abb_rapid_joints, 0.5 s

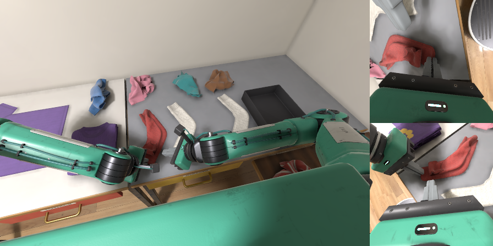R joints 51 43 -90 137 18 -53 44, 391 -2 867, 40 65 -64, 86 -51 1, 0. L joints 87 33 -126 136 29 -65 2, 396 88 816, 39 -23 -89, -77 45 -45, 3. Torso joints 630. Base. Head -12 54. Camera 125 -15 1412, 57 -12 -81, -21 -98 0
T_ROB_R: MoveAbsJ [50.9,43.1,-89.6,136.8,18.5,-52.9,44.0], vmax, fine, tool0;
T_ROB_R: g_MoveTo 0.0;
T_ROB_L: MoveAbsJ [86.5,33.3,-126.3,135.9,29.0,-65.0,2.2], vmax, fine, tool0;
T_ROB_L: g_MoveTo 2.8;
Set_torso [630.5];
Set_base [0.0,0.0,0.0];
Set_head [-12.1,53.9];

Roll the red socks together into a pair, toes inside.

T_ROB_R: MoveAbsJ [50.7,43.0,-89.7,136.6,18.2,-52.8,44.0], vmax, fine, tool0;
T_ROB_R: g_MoveTo 1.1;
T_ROB_L: MoveAbsJ [95.2,26.7,-125.3,128.0,63.1,-60.0,-11.5], vmax, fine, tool0;
T_ROB_L: g_MoveTo 3.8;
Set_torso [632.6];
Set_base [0.1,0.0,0.0];
